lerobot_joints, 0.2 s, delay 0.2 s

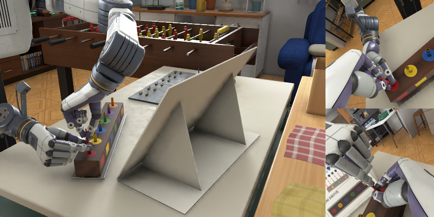R joints 1 12 -35 109 -36 -36 128, 548 -14 72, 62 74 -27, 77 -64 0, 0, tips 15 36 124, 16 54 126, 7 45 63, -10 42 56, -22 41 51. L joints 80 5 -89 49 118 -95 -108, 549 -12 108, 0 -1 -100, 88 47 0, 0, tips 15 -39 124, 16 -55 125, 7 -45 63, -10 -43 56, -22 -41 51. Torso joints 656. Base. Camera 1098 -397 448, -58 71 -40, 78 63 0
{"right_j1.pos": 1.3, "right_j2.pos": 12.4, "right_j3.pos": -35.5, "right_j4.pos": 108.8, "right_j5.pos": -36.2, "right_j6.pos": -36.3, "right_j7.pos": 127.9, "right_grip.pos": 0, "right_thumb_x.pos": 15.2, "right_thumb_y.pos": 36.1, "right_thumb_z.pos": 124.4, "right_index_x.pos": 16.3, "right_index_y.pos": 53.6, "right_index_z.pos": 125.6, "right_middle_x.pos": 6.6, "right_middle_y.pos": 44.6, "right_middle_z.pos": 63.1, "right_ring_x.pos": -9.8, "right_ring_y.pos": 42.0, "right_ring_z.pos": 56.2, "right_little_x.pos": -21.7, "right_little_y.pos": 40.9, "right_little_z.pos": 51.1, "left_j1.pos": 80.5, "left_j2.pos": 4.8, "left_j3.pos": -89.1, "left_j4.pos": 48.7, "left_j5.pos": 118.3, "left_j6.pos": -95.2, "left_j7.pos": -108.4, "left_grip.pos": 0, "left_thumb_x.pos": 15.4, "left_thumb_y.pos": -39.2, "left_thumb_z.pos": 123.8, "left_index_x.pos": 16.2, "left_index_y.pos": -54.6, "left_index_z.pos": 125.2, "left_middle_x.pos": 6.7, "left_middle_y.pos": -44.7, "left_middle_z.pos": 63.0, "left_ring_x.pos": -10.1, "left_ring_y.pos": -42.6, "left_ring_z.pos": 56.5, "left_little_x.pos": -22.2, "left_little_y.pos": -41.3, "left_little_z.pos": 51.2, "t1.pos": 656.0, "forward.pos": 0.0, "left.pos": 0.0, "turn_left.pos": 0.0}

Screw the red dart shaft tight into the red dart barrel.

{"right_j1.pos": 1.3, "right_j2.pos": 12.5, "right_j3.pos": -35.5, "right_j4.pos": 108.8, "right_j5.pos": -36.0, "right_j6.pos": -36.2, "right_j7.pos": 127.9, "right_grip.pos": 1, "right_thumb_x.pos": 16.2, "right_thumb_y.pos": 46.2, "right_thumb_z.pos": 121.0, "right_index_x.pos": 18.1, "right_index_y.pos": 43.7, "right_index_z.pos": 122.1, "right_middle_x.pos": 6.6, "right_middle_y.pos": 44.5, "right_middle_z.pos": 62.9, "right_ring_x.pos": -9.9, "right_ring_y.pos": 42.6, "right_ring_z.pos": 55.5, "right_little_x.pos": -21.7, "right_little_y.pos": 41.9, "right_little_z.pos": 51.1, "left_j1.pos": 81.0, "left_j2.pos": 2.1, "left_j3.pos": -89.9, "left_j4.pos": 45.1, "left_j5.pos": 117.1, "left_j6.pos": -99.1, "left_j7.pos": -113.8, "left_grip.pos": 0, "left_thumb_x.pos": 15.8, "left_thumb_y.pos": -47.4, "left_thumb_z.pos": 121.4, "left_index_x.pos": 17.6, "left_index_y.pos": -46.6, "left_index_z.pos": 121.9, "left_middle_x.pos": 6.6, "left_middle_y.pos": -44.3, "left_middle_z.pos": 63.1, "left_ring_x.pos": -10.2, "left_ring_y.pos": -42.4, "left_ring_z.pos": 56.8, "left_little_x.pos": -21.9, "left_little_y.pos": -41.3, "left_little_z.pos": 51.1, "t1.pos": 656.0, "forward.pos": 0.0, "left.pos": -0.1, "turn_left.pos": 0.0}
